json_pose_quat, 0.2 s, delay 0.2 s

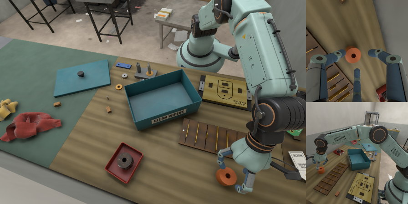R 570 390 95, 34 13 -93, 74 -64 18, 63, tips 0 -40 146, 34 20 146, -34 20 146. Base. Camera 747 232 619, -42 -35 -84, -56 83 -6
{"arm": {"position": [0.570, 0.390, 0.095], "rotation": [0.016, 0.887, 0.423, 0.185], "gripper": 0.063, "thumb": [0.000, -0.040, 0.146], "index": [0.034, 0.020, 0.146], "middle": [-0.034, 0.020, 0.146]}, "base": [0.000, 0.000, 0.000]}

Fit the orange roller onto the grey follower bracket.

{"arm": {"position": [0.572, 0.385, 0.049], "rotation": [0.021, 0.901, 0.393, 0.184], "gripper": 0.071, "thumb": [0.000, -0.044, 0.146], "index": [0.038, 0.022, 0.146], "middle": [-0.038, 0.022, 0.146]}}
